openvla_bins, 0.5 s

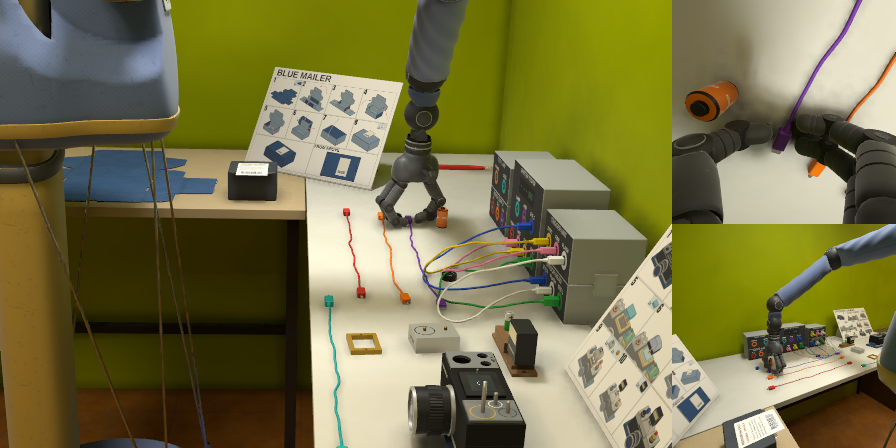R 171 -3 2088, -7 91 41, -94 8 -34, 25, tips 0 -25 158, 15 22 159, -15 24 160. Base. Camera 640, 3 -95 -31

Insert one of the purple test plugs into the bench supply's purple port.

127 128 130 128 128 128 27 128 132 128 128 125 128 128 124 128 128 128 128
